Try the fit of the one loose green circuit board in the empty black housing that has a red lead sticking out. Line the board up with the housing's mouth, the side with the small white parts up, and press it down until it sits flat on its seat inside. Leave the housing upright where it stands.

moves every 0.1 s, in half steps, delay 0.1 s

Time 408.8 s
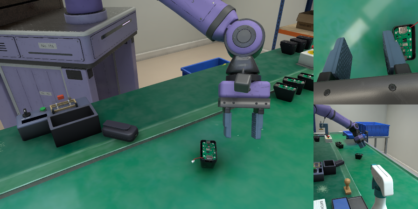C530 R539583350493586449401500514046e473499441

hold
R499486504500500500516
R501474504500500500539e494488497
R501458506e492476497
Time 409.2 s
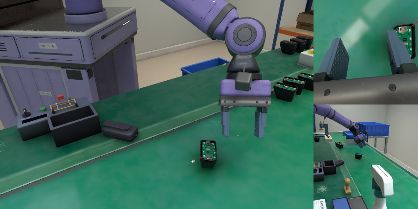C530 R539581350493586449401500514077e472497441

R501452506500500500517e494468499
R501454506e496468501
R499466508e496476501
R499476506e496486499
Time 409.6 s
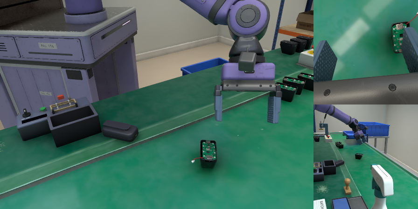C530 R540572351493586449401500514094e471490441

R499486504
hold
hold
hold
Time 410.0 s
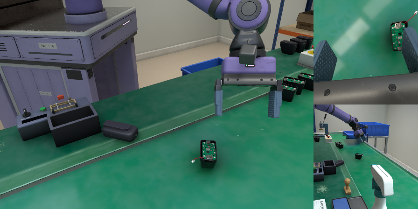C530 R540571351493586450401500514094e471490441

R490506502498500500466
R480518501498500500460
R464532499498500502460
R454544499496500501460
R448552496496500499460
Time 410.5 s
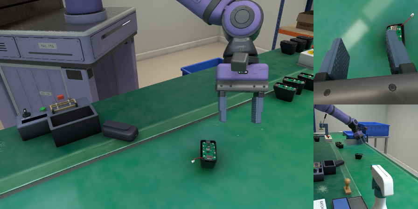C530 R534577351493585448401500514037e467489439

R448556496496500499474
R458552498
R471542502
R482530501
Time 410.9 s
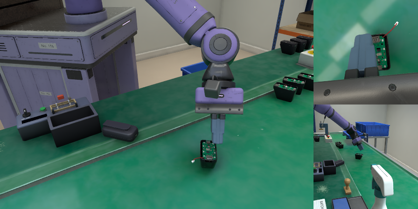C530 R525589350493584446401500514000e464491437

R490520502e495518495
R496512501
R498506502
R500502502
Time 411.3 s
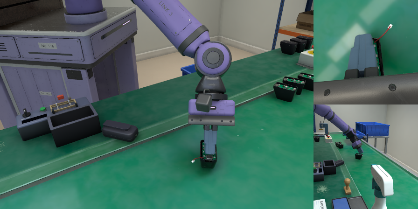C530 R523594350493584446401500514000e463494437

R498500502
R500500502
hold
hold
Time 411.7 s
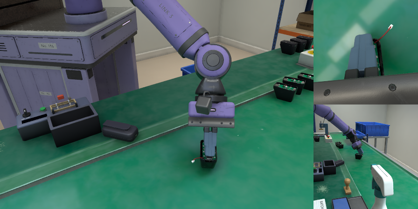C530 R523594350493584446401500514000e463495437

hold
R500498502
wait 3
R500500502
hold
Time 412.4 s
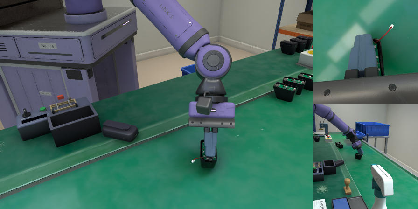C530 R523595350493584446401500514000e464495437

hold
R499500504
hold
hold
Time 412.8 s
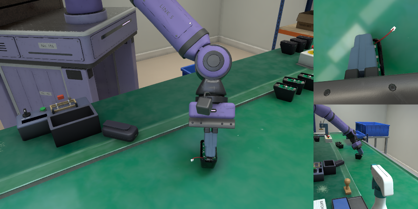C530 R523595350493584446401500514000e464495437

R500500502
R498500502
R498502502
hold
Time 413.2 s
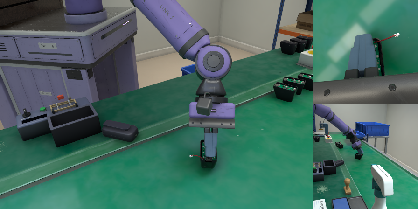C530 R523595350493584446401500514000e464495437

R498504502
R498506502
R498508502
R498510502
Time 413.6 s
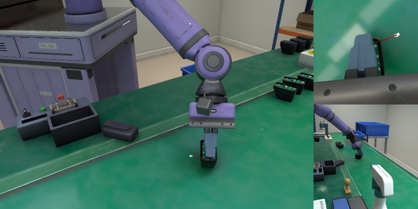C530 R523595350493584446401500514000e464495437

hold
R498506502
R500504502
R500502502
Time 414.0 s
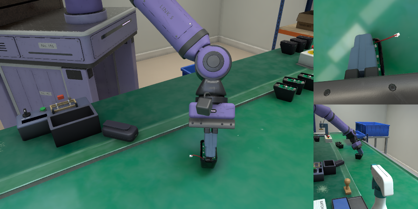C530 R523595350493584446401500514000e464495437

R500500502
hold
R500498502
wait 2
R498496502
hold
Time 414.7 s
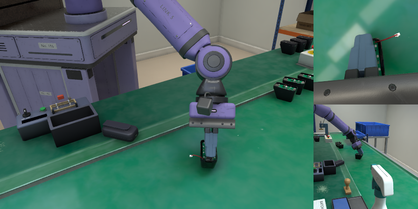C530 R523595350493584446401500514000e464495437

hold
hold
R500494502
hold
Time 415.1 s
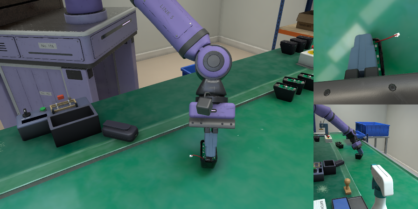C530 R523595350493584446401500514000e464495437

R498492502
R498490502
R498488502
R500484502
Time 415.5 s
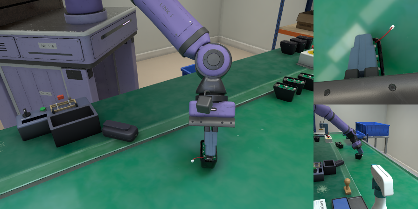C530 R523594350493584446401500514000e464494437

R500480500500500500522
R498480498502500500500
R497484495504500499540
R499486494506500499526
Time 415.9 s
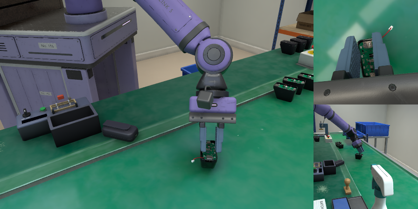C530 R523590349493585448401500514040e462493437

R499490496506500499500
hold
R498494500
hold
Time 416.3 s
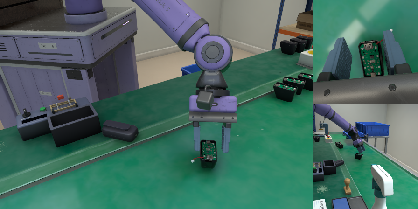C530 R523589348493587450401500514047e462494436

hold
R501484504500500500510
R503468505500500500532
R509446505498498500500
